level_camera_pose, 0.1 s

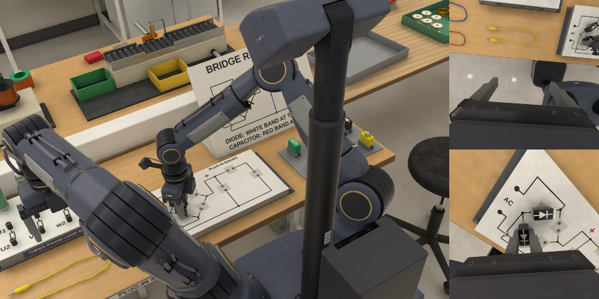R -190 966 887, 0 100 0, 27 0 96, 19. L -379 726 643, 0 100 0, 87 0 49, 110. Base. Camera 1015, -5 65 76, 100 8 0
R453741472500600500527500596019 L405681411500600500587500549110 B500500500

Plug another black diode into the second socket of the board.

R453742472500600500527500596000
